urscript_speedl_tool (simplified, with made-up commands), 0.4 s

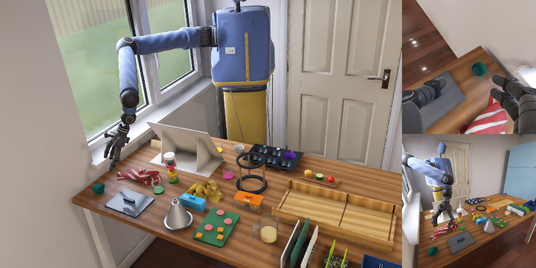R -570 926 1513, -51 85 -15, -35 -5 93, 89, tips 0 -57 177, 15 55 178, -15 55 178. Base. Camera 1132, -5 47 88, 99 10 0

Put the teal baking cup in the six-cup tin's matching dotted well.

speedl(in_tool([0.087, 0.078, 0.204, -0.07, -0.07, 0.01]), a=5)
rq_move(105)
set_thumb([0.000, 0.000, 0.000])
set_index([0.000, 0.000, 0.000])
set_middle([0.000, 0.000, 0.000])
set_base([0.000, 0.000, 0.000])
